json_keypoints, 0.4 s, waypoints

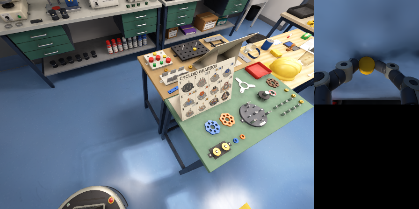R 512 -7 26, -18 -54 -82, 95 -32 0, 25, tips 0 -25 175, 30 115 165, 0 23 177, -30 114 166. Base. Camera -243 490 1588, -53 8 -84, 9 99 4
{"arm": {"points": [533.8, 57.6, 124.0, 490.4, -0.1, 25.5, 533.1, -14.6, 25.6], "thumb": [0.0, -25.3, 175.2], "index": [30.3, 115.0, 165.3], "middle": [0.0, 23.1, 177.4], "ring": [-30.3, 113.7, 166.3]}, "base": [0.0, 0.0, 0.000]}

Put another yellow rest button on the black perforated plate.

{"arm": {"points": [533.2, 60.2, 155.3, 498.0, 3.3, 54.5, 526.7, -6.4, 54.5], "thumb": [0.0, -7.3, 168.8], "index": [30.3, 103.1, 172.6], "middle": [0.0, -4.5, 165.7], "ring": [-30.3, 106.1, 171.4]}, "base": [0.2, 0.0, 0.000]}
